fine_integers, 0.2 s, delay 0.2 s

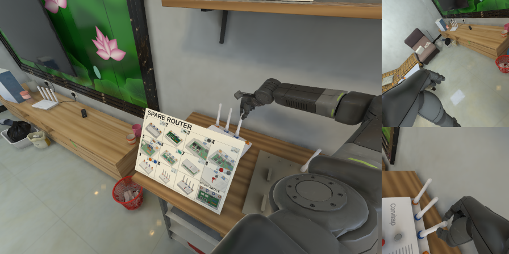R 375 -649 181, 3 -1 -100, 80 -60 3, 7, tips 18 31 124, 16 61 125, 6 45 70, -10 42 62, -22 40 57. L 295 417 426, 0 0 -100, -98 -17 0, 96, tips 15 12 123, 21 -106 124, 4 -106 125, -13 -107 122, -28 -104 102. Base. Head -39 40. Camera 65 -55 639, 58 -48 -66, -63 -77 1
37540,-64924,18062,27905,13844,378,673,1834,3149,12410,1598,6118,12550,647,4526,6959,-981,4203,6227,-2185,4043,5666,29535,41724,42567,-24060,20184,-50,9600,1508,1200,12308,2108,-10566,12423,400,-10620,12530,-1252,-10690,12154,-2812,-10438,10221,0,0,0,-6864,7004

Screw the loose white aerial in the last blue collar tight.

37550,-64925,18074,27905,13842,378,0,600,3903,12374,2607,5387,12513,644,4518,6960,-984,4203,6191,-2147,4046,5620,29550,41714,42560,-24064,20190,-53,9600,1508,1200,12309,2108,-10566,12423,400,-10620,12530,-1252,-10690,12154,-2812,-10438,10221,-10,-7,1,-6858,7002
